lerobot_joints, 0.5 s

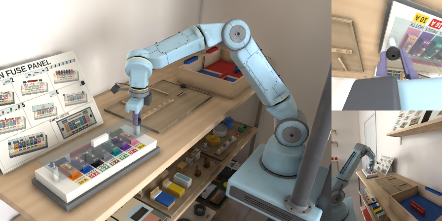R joints -20 35 33 83 -43 80 -171, 483 364 111, 1 0 -100, -41 91 -1, 26. Torso joints 424. Base. Camera -170 1140 677, 50 -73 -47, -80 -59 5
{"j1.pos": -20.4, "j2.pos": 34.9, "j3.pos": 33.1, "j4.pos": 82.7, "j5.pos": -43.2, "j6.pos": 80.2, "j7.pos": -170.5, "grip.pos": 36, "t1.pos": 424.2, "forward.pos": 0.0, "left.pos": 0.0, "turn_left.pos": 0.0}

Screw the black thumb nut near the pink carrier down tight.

{"j1.pos": -26.9, "j2.pos": 32.4, "j3.pos": 23.2, "j4.pos": 84.2, "j5.pos": -36.2, "j6.pos": 78.2, "j7.pos": -123.5, "grip.pos": 0, "t1.pos": 424.1, "forward.pos": 0.0, "left.pos": 0.1, "turn_left.pos": 0.0}
